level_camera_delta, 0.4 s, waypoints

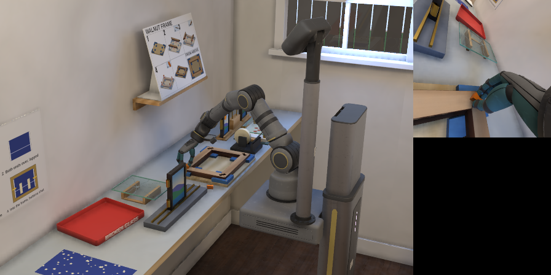R -85 1055 2358, -1 100 0, -93 -1 -37, 10, tips 12 29 105, 18 51 105, 3 51 106. Base. Camera 1102, 0 37 93, 100 0 0

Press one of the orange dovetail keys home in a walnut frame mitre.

R500500500500500500512t501491499i500503500m500505500 B500500500
